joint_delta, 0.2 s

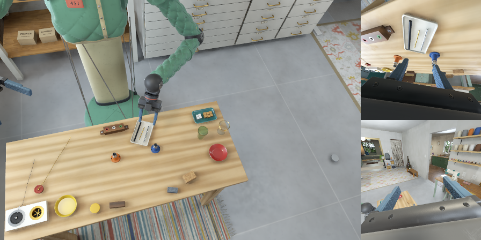R joints 40 62 -21 128 -86 34 -21, 668 -226 669, 55 83 -7, 82 -52 25, 110. L joints -7 37 -27 134 20 -71 17, 510 164 115, 52 -28 -81, 47 88 0, 63. Torso joints 862. Camera 1116 52 1292, -43 21 -88, 27 96 9

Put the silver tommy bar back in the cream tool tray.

L505512513538517465511509
